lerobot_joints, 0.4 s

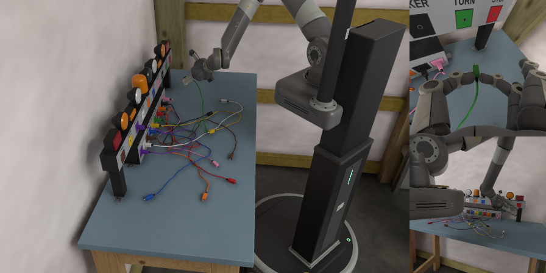R joints 11 51 45 126 58 -66 53, 636 215 978, 77 5 -63, 19 -97 16, 7, tips 0 -18 158, 30 96 176, 0 13 160, -30 97 176. Torso joints 860. Base. Camera -620 1118 1778, 63 -50 -60, -62 -78 0
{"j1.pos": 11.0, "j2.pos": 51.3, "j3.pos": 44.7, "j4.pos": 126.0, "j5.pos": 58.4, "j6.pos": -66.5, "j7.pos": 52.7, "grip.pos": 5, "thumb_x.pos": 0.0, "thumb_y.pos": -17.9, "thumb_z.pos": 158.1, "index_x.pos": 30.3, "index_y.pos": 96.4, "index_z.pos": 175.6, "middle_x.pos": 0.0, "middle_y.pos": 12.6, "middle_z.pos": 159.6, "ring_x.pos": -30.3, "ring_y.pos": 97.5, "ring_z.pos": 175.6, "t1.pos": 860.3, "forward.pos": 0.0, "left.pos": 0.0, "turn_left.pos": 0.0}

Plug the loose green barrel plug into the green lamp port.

{"j1.pos": 21.7, "j2.pos": 47.9, "j3.pos": 47.7, "j4.pos": 119.7, "j5.pos": 37.9, "j6.pos": -37.3, "j7.pos": 32.3, "grip.pos": 0, "thumb_x.pos": 0.0, "thumb_y.pos": -6.8, "thumb_z.pos": 152.1, "index_x.pos": 30.3, "index_y.pos": 94.8, "index_z.pos": 176.6, "middle_x.pos": 0.0, "middle_y.pos": -1.6, "middle_z.pos": 152.5, "ring_x.pos": -30.3, "ring_y.pos": 97.2, "ring_z.pos": 175.8, "t1.pos": 860.2, "forward.pos": 0.0, "left.pos": 0.0, "turn_left.pos": 0.0}
